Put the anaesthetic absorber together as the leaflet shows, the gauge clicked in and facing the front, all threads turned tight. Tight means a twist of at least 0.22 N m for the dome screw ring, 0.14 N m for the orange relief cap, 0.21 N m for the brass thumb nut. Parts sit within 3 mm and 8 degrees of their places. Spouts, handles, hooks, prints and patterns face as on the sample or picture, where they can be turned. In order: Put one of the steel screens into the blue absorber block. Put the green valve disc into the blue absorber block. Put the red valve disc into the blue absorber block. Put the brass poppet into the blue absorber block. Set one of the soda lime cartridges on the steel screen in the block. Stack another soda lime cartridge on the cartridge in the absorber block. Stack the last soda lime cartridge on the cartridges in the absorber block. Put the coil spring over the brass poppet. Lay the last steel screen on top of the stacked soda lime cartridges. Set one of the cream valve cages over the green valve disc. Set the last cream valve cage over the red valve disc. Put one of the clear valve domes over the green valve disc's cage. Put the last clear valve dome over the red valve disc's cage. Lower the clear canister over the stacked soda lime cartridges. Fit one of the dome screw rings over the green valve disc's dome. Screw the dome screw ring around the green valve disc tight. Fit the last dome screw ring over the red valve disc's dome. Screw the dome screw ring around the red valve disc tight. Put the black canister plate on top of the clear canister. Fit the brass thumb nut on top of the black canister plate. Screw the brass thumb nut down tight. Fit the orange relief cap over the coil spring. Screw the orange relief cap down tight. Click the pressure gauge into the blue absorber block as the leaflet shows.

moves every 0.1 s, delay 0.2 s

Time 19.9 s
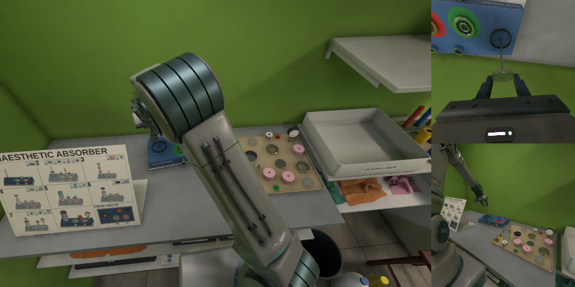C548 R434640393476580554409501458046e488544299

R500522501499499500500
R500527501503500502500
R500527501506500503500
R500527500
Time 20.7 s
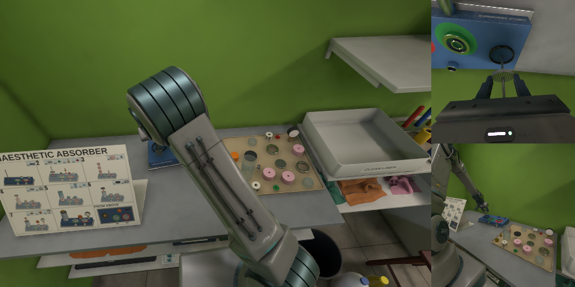C548 R434658393475580554409501458046e482551304

R500526501
R500519501
R500512501
hold
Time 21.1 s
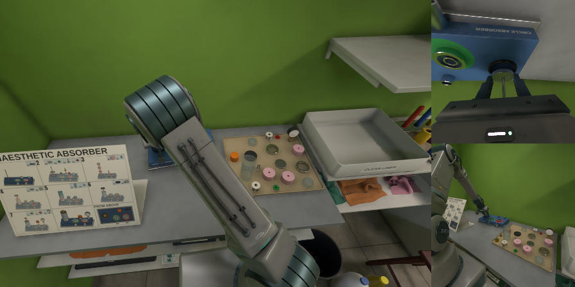C548 R434669393475580554409501458046e478556307

hold
hold
R500500501501500500516
hold
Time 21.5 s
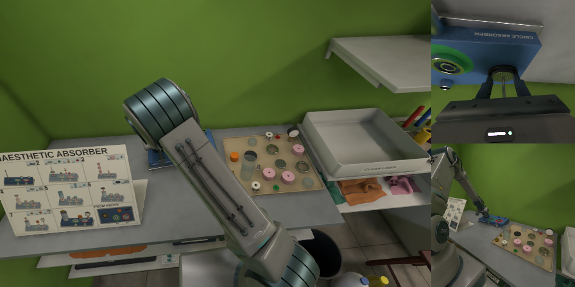C548 R434671393475581554409501458046e477558308

hold
hold
R501500499
R505495497
R512489493
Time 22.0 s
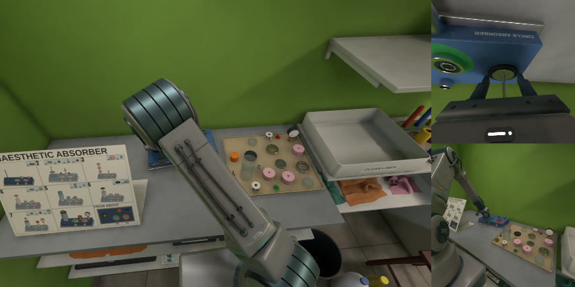C548 R434670393475580555409501458062e476558308

R525485486498501499500
R537486479496502498500
R545487475494503498500
R548489473493503498500
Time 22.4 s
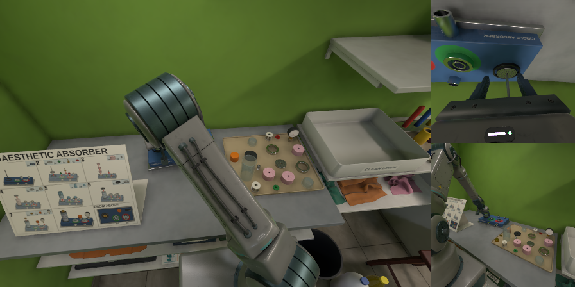C548 R439667390476581554409501458062e480554306

R549490472493504497500
R548490472492504497500
R548490472492504497500
R550491472492504497500
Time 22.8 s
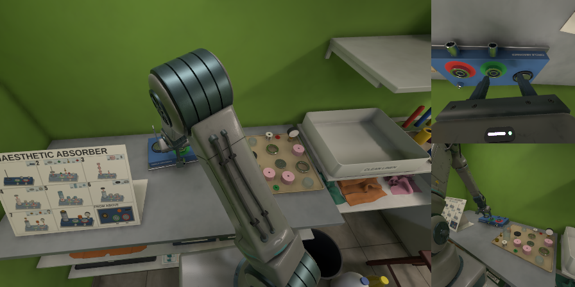C548 R458662380481586548407500462062e493543302

R550492472492504497500
R549492472492504497500
R549492473492504498500
R550493473492504498500
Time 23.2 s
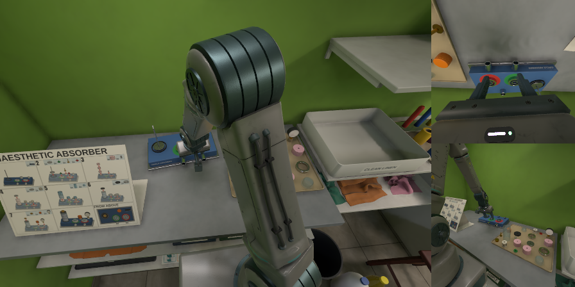C548 R479658369487591539405501467062e507534297

R551494474492504498500
R551495474492504498500
R551497476492504498500
R552499477491504498500
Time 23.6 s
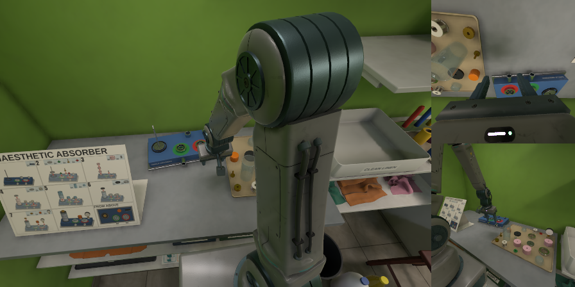C548 R499655358492595530404500473062e521529290

R553502480491504498500
R553505483492504498500
R554510487492504498500
R553514491492504498500
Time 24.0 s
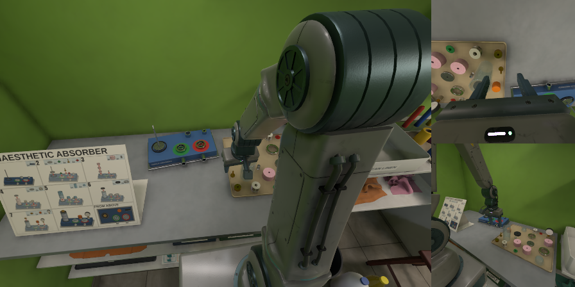C548 R521655349495598519402500478062e530527285

R552520498492504498500
R549524502492504499500
R547527505493504499500
R542527506495503499500
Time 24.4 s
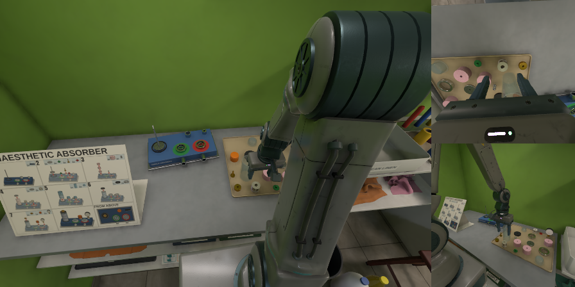C548 R542660345499600508401500484062e535529291

R531524504497501499500
R520519503
R509510501
R503504500
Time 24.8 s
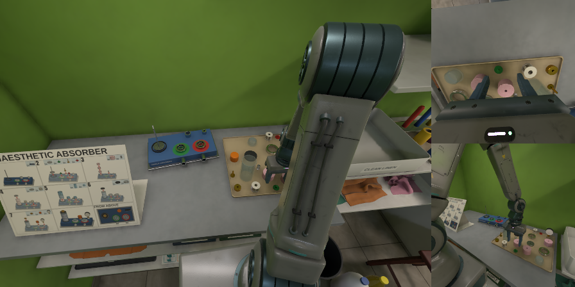C548 R559671347499600500401499488062e542536306

R500500500
hold
hold
hold
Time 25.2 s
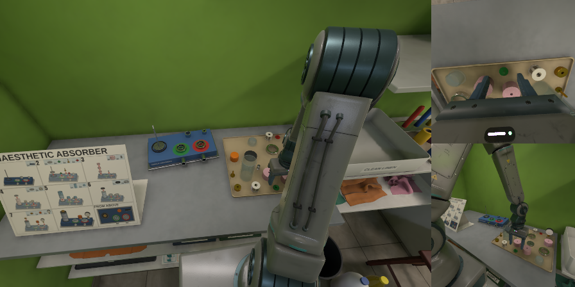C548 R562674348500600500401500487062e545537309

R499508499500500500460
R499517499500500500460
R499522499500500500469
R500520500
R500512499
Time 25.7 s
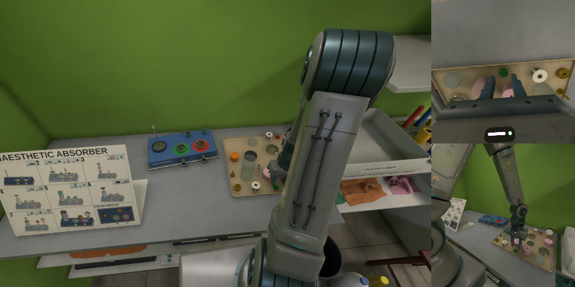C548 R561677348500600500401500487022e545539312

R500505500
hold
hold
hold
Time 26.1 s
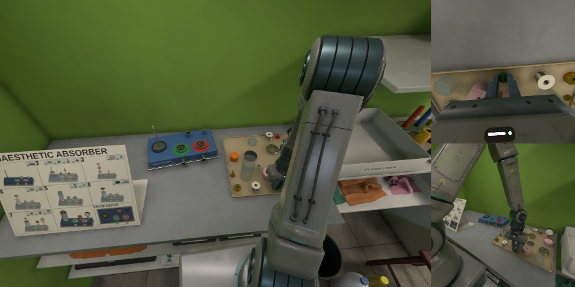C548 R561682347500600500401500487019e547542316

hold
R500499500500500500488
hold
R500500500
hold
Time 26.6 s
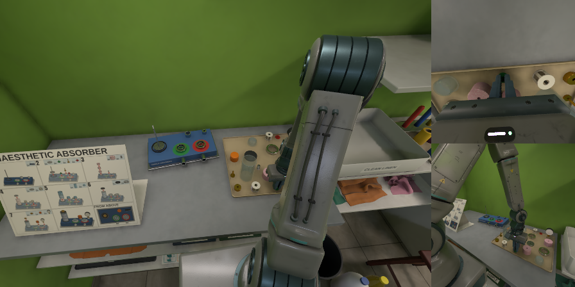C548 R561682348500600500401500487007e547542316

R499495500500500500497
R498486500
R491476498
R478467496
R465465494499499500500
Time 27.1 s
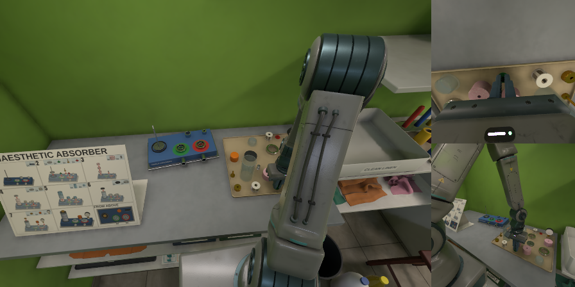C548 R561680348500600500401500487007e546541314

R456467493499498500500
R452474495500498500500
R449479501500498500500
R446485508500498500500
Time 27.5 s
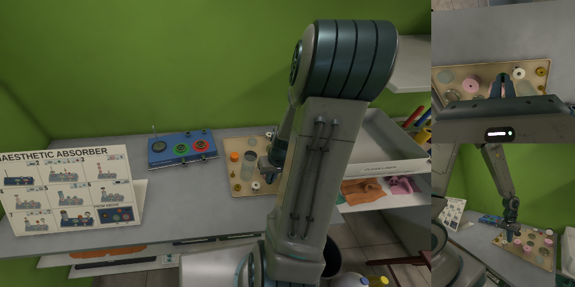C548 R549667345500600500401500486007e537533301

R446490516499498501500
R448494521499498501500
R449497525500498501500
R450499527500497500500
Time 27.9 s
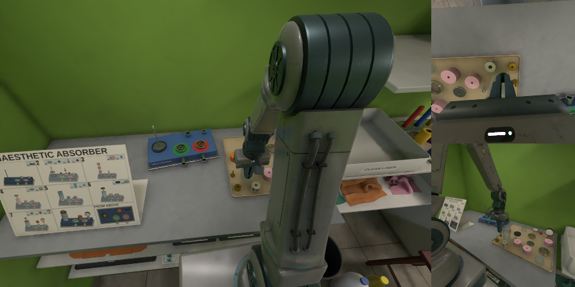C548 R527660348500600500401500483007e528530295

R451500529
R452502531500498500500
R453503532501498501500
R454504533501498501500
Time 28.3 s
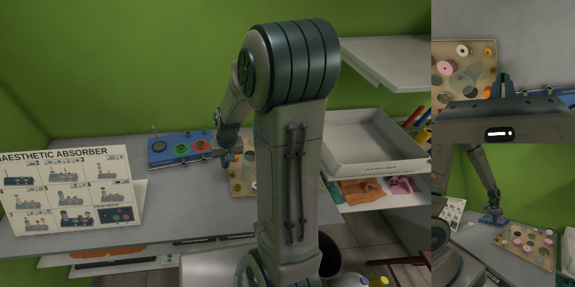C548 R506659358501600499402500480007e520534302

R454505533500498501500
R454505533500497500500
R454506533
R455506532501498500500
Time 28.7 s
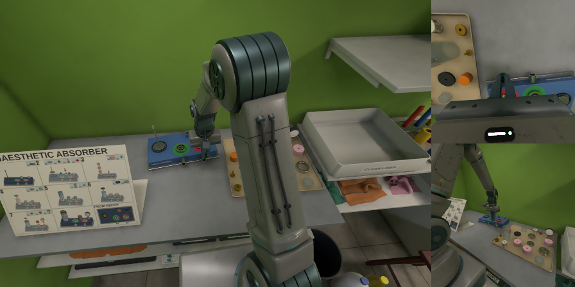C548 R487661371500600500403500478007e510541312

R456507531500498501500
R463508527
R473509520
R484507512
